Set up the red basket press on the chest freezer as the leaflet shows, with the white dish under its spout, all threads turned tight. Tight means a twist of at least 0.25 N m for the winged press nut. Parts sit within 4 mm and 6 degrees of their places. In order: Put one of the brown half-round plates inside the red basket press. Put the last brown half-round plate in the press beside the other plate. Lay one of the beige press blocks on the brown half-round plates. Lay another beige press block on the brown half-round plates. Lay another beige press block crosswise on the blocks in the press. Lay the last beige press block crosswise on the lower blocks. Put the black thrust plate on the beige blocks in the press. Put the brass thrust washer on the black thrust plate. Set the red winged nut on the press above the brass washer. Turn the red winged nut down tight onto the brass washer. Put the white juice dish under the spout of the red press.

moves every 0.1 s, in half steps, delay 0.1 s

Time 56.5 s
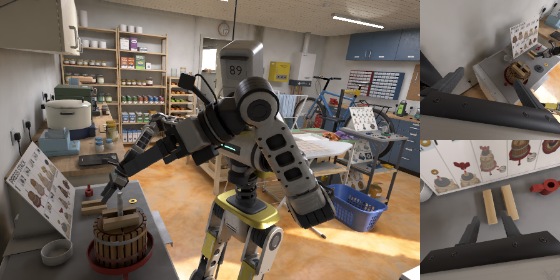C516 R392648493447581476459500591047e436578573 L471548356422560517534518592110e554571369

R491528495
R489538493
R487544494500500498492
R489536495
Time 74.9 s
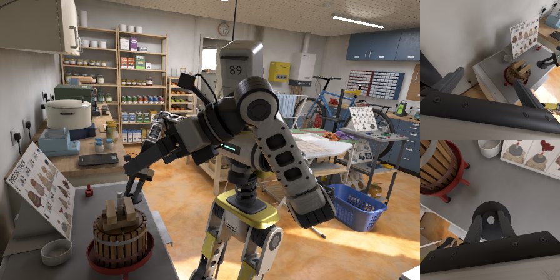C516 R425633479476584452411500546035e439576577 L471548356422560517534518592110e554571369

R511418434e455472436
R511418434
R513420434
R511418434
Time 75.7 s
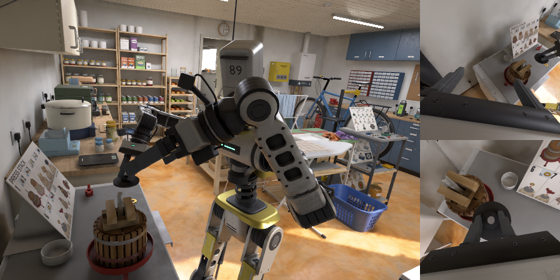C516 R430600449475584452411500546035e424561544 L471548356422560517534518592110e554571369

R516450411
R517462407
R517476407
R516490413
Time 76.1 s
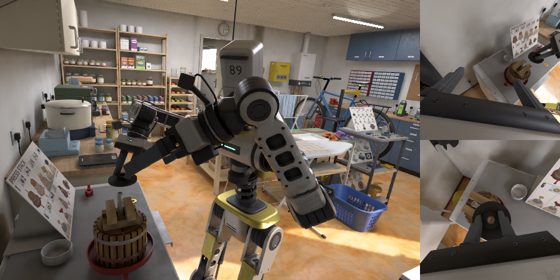C516 R433591429476584452411500546035e424555523 L471548356422560517534518592110e554571369

R511500434
R506504457
R503502479
hold
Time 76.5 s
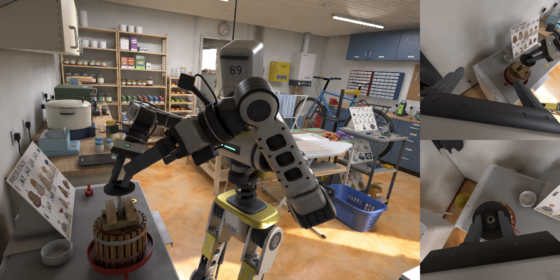C516 R435592418475584452411500546035e426554513 L471548356422560517534518592110e554571369

hold
hold
R500508500
R500518500e499502504
R500524502
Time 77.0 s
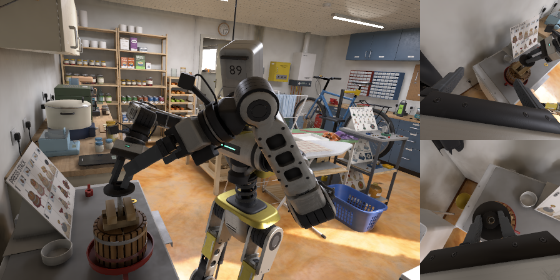C516 R435593418475584451411500546035e426555513 L471548356422560517534518592110e554571369

R500526502
R500538502
R500544500
R500538500
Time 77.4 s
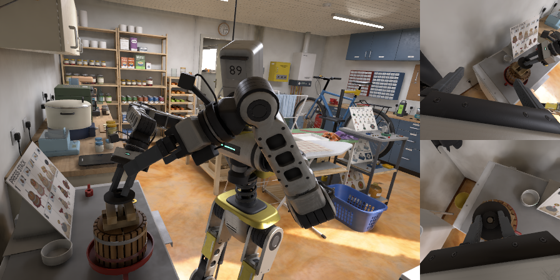C516 R435601418475584451411500546035e425558513 L471548356422560517534518592110e554571369

R500526500500500500511
R500512502
hold
hold
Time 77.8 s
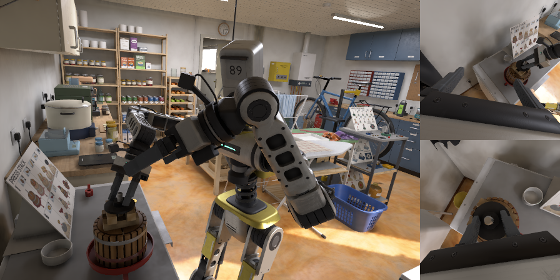C516 R435606418475584451411500546046e424560513 L471548356422560517534518592110e554571369

R500502500
hold
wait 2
R505484509
R510468525
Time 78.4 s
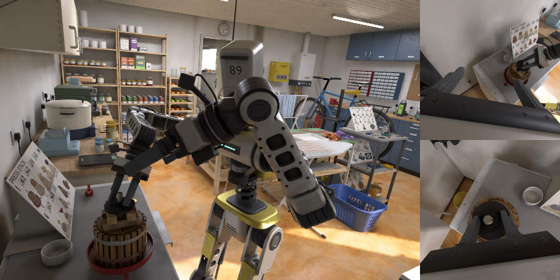C516 R435605419475584451411500546046e424559513 L471548356422560517534518592110e554571369

R503470552500502500500
R497490577500506500500
R484518591500508500500e492506586
R475542594500508500500
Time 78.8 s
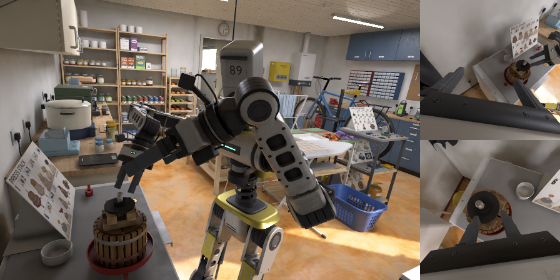C516 R434602434473583452413500549046e423559527 L471548356422559517534518592110e554571369

R473554595500510500500
R473558595502510500500
R473558595502510500500
R473556595500510500500
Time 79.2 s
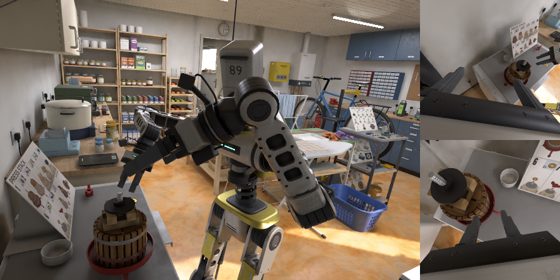C516 R429614454470583454417500555046e424567549 L471548356422559517534518592110e554571369

R473556595500510500500
R473554595502510500514
R475554594502508500500
R475554594500508500500
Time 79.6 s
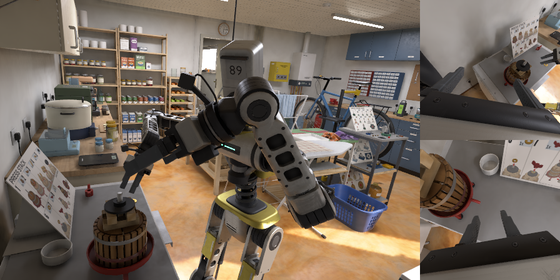C516 R423626475467584456421500561060e434574571 L471548356422559517534518592110e554571369

R479556596500510500500
R483556595500510500500
R485554597500510500500
R487554597500510500500e586504563 Le500502500
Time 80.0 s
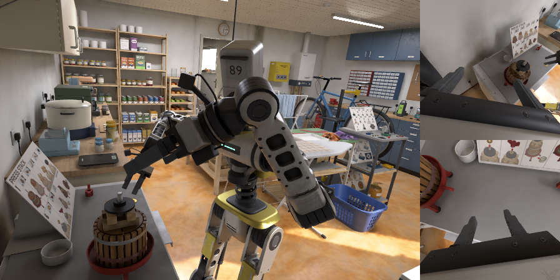C516 R420639496464583458425500566060e452576588 L471548356422559517534518592110e554571369

R491552594500510500500e582500551
R492548588500508502500e574496538
R498538569502506500500e554492527
R498524545502504500500
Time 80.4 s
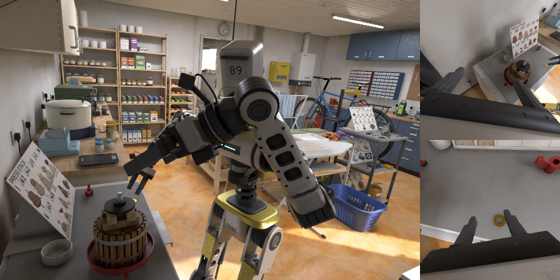C516 R418649515461583461429500571060e467576597 L471548356422559517534518592110e554571369

R499512522
hold
hold
hold
R497514496
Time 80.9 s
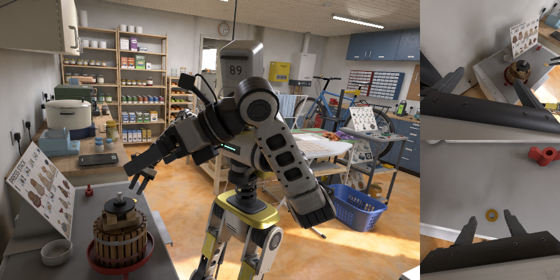C516 R418650518461584462430500571060e469575598 L471548356422560517534518592110e554571369

R493528493500502498500
R491538491
R491542491500500500492
R493536493
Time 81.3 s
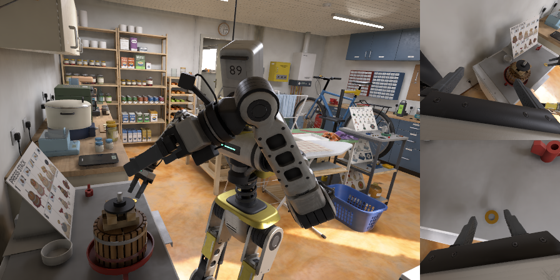C516 R417657516461584462430500572060e463577595 L471548356422560517534518592110e554571369

R495526497
R498512498
hold
R500500498500500500474
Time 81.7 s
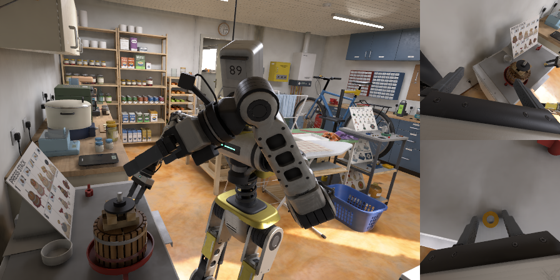C516 R416661515461584462430500571052e460577594 L471548356422560517534518592110e554571369

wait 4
R500500500500500500490
hold
hold
R500480500
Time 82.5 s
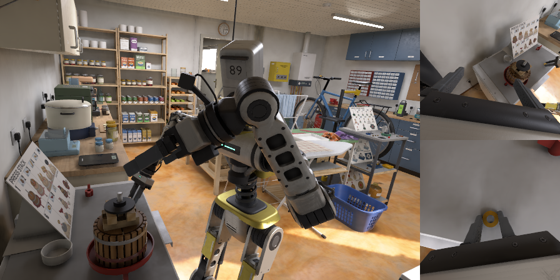C516 R416661515461584462430500571034e460577593 L471548356422560517534518592110e554571369

R499458496
R499436482
R501422464
R502420441
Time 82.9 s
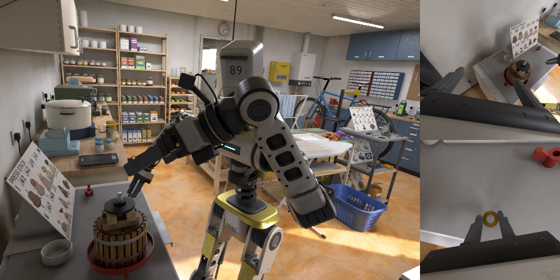C516 R416648511461584462430500572034e462576595 L471548356422560517534518592110e554571369

R503428421
R506432412
R508432414
R512432413
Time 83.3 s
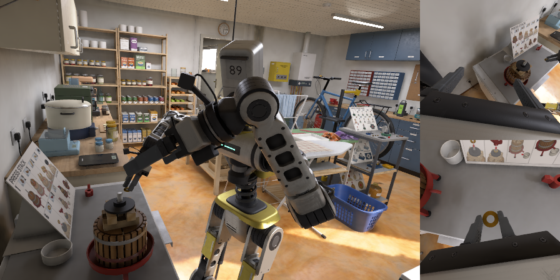C516 R417633494461584462430500572034e448576585 L471548356422560517534518592110e554571369

R512432413
R514432415e434470416
R517432417
R519430417
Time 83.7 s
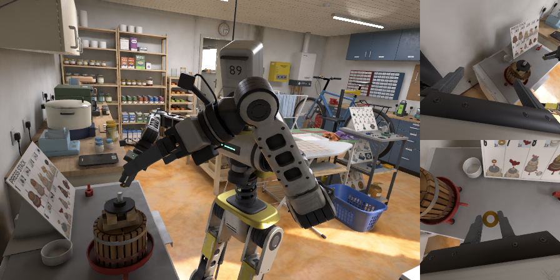C516 R420618475461584462430500572034e432570568 L471548356422560517534518592110e554571369

R520432414
R520432414
R520434414
R524440412
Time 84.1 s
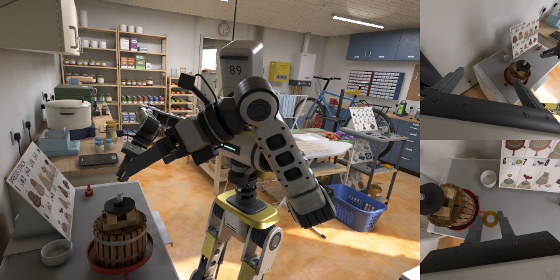C516 R424603456461584462430500572034e425561546 L471548356422560517534518592110e554571369

R525448408e494456400
R527460401e502462397
R526470399e510470396
R529484401e516480399
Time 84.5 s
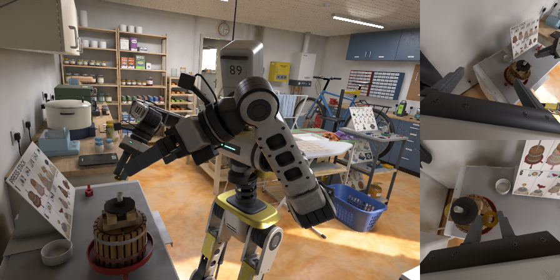C516 R430594435461584462430500572034e424553523 L471548356422560517534518592110e554571369

R527494407e519488408
R520504428e517496431
R511506452
R505506477
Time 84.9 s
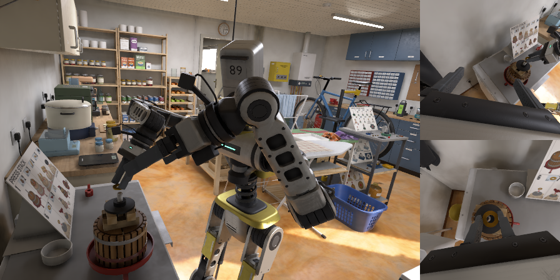C516 R434594419461584462430500572034e428551507 L471548356422560517534518592110e554571369

hold
R500500500
hold
R500500500
R502508502
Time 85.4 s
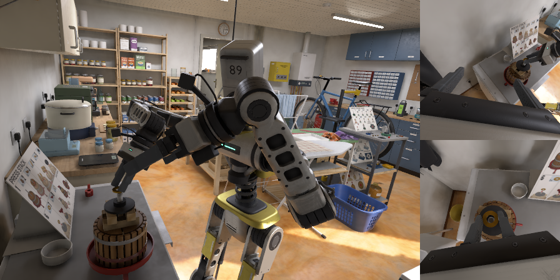C516 R434594418461584462430500572034e428552506 L471548356422560517534518592110e554571369

R505518503500498498500
R503526504
R500530502500500500500
R500530500
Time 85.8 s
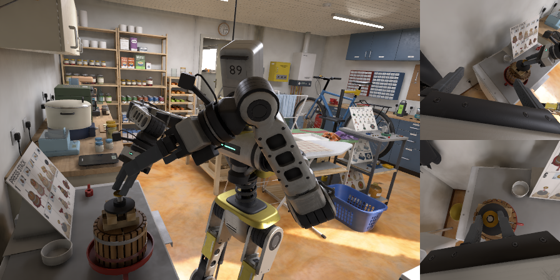C516 R435599419461584461430500571034e427554506 L471548356422560517534518592110e554571369

R500526500500500500512
R500514500
R500504500
hold
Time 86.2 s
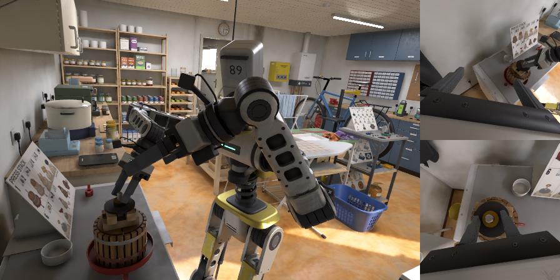C516 R435603419461584461430500571046e427556506 L471548356422560517534518592110e554571369

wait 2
R507484507
R513470518
R504470542502494498500
R487482564505486495500
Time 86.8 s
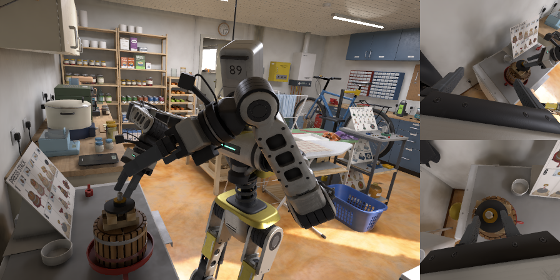C516 R436598423463584461429500570046e426554510 L471548356421559517534518592110e554571369

R464506576509480495500
R448530576509476493500
R442544575511472492500e488534599
R442544577511472492500e497530593
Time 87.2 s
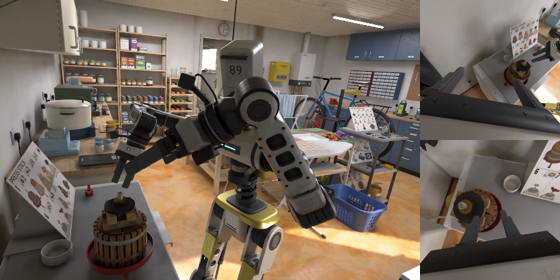C516 R427603440474588461417500556046e423559531 L471548356422559517534518592110e554571369

R442544577511472494500
R442544577511472494500
R440544579513474494500
R440542579514474496500
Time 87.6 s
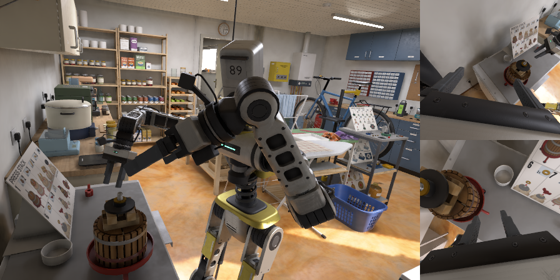C516 R414612457486593465408501538046e424566548 L471548356422560517534518592110e554571369

R440542577514472498500
R440544577514472498514
R440544579514472498500
R440542579514472498500
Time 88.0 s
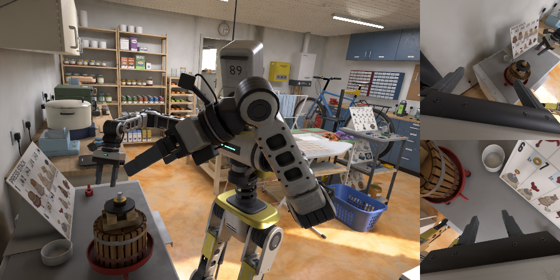C516 R401622474495596472402500518060e427571558 L471548356422559517534518592110e554571369

R440542579514472498500e509504519
R440542579512472500500
R438542579512472502500
R438544579514472502500
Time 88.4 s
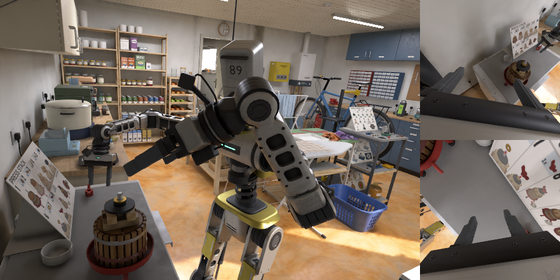C516 R389631492501598481400500497060e429573562 L471548356422559517534518592110e554571369

R438542579514472502500
R438542577513472504500
R436542580513472504500
R436542580513472504500
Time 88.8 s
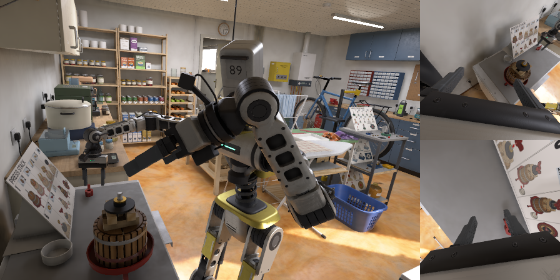C516 R375640509502600491403500476060e428575560 L471548356422560517534518592110e554571369

R440540575513474504500
R445536568511476507500
R459528552509484505500
R470518534505492503500
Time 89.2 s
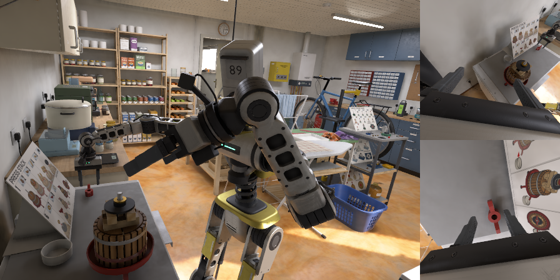C516 R364648524501600499408500461060e427578557 L471548356422560517534518592110e554571369

R484508516502496502500
hold
hold
hold
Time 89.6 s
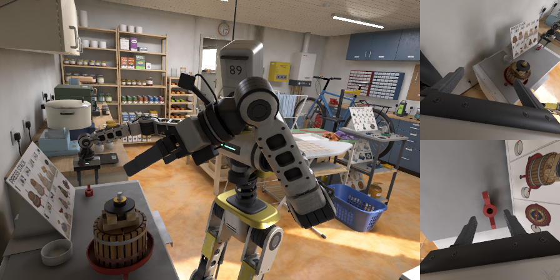C516 R362649526500600500409500459060e426579555 L471548356422560517534518592110e554571369

R500514500
R500530500
R502544498
R500546498500500500492
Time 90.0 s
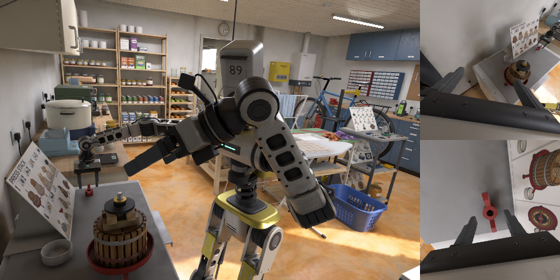C516 R362655526500600500409500459060e426581554 L471548356422560517534518592110e554571369

R500538500
R500526500
R500514500
hold
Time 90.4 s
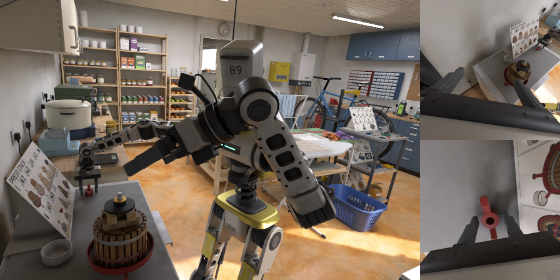C516 R362661526500600500409500459052e426584552 L471548356422560517534518592110e554571369

hold
R500498500500500500474
hold
R500500500
hold
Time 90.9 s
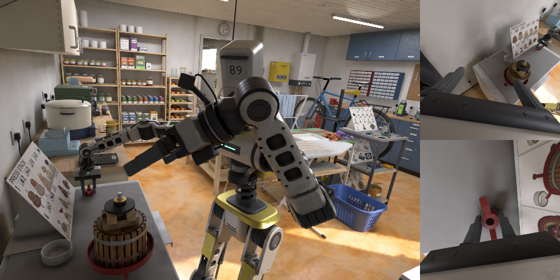C516 R362661526500600500409500459036e426584552 L471548356422560517534518592110e554571369

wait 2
R500480500e501486506
R503458495e502474512
R514432482500498500500
R525418464500496500500
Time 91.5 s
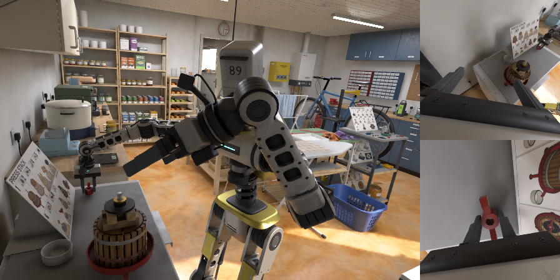C516 R363655525500600500409500459036e426579555 L471548356422560517534518592110e554571369

R539422444500494500500
R549434429500492500500
R556440422500492500500
R556440422500492498500
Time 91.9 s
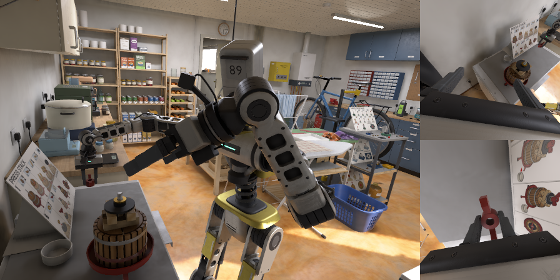C516 R372639512499600501411500454036e427574558 L471548356422560517534518592110e554571369

R556440422500492498500
R556442422500490500500
R556442422500490500500
R556440422498492498500e489472461
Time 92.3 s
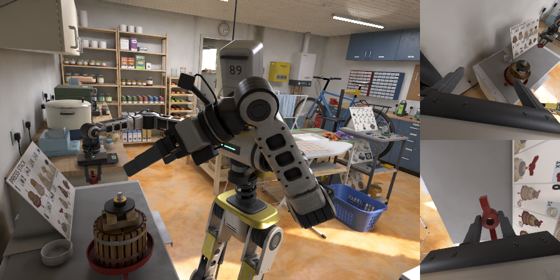C516 R383627495499600501414500449036e425570553 L471548356422560517534518592110e554571369

R556440422500492498500
R556440422500492500500
R556442422500492500500
R556442423500492500500
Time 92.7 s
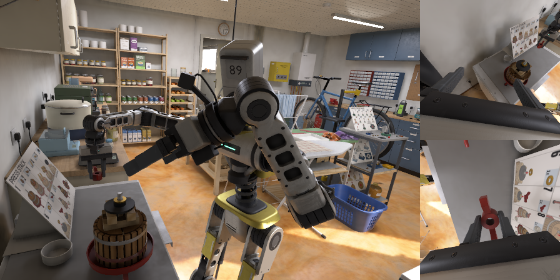C516 R395614478500600500417500444036e423564543 L471548356422560517534518592110e554571369

R556444422500492498500
R555446420498490500500
R559450417498490500500e504468431
R559456417500492500500e510466424
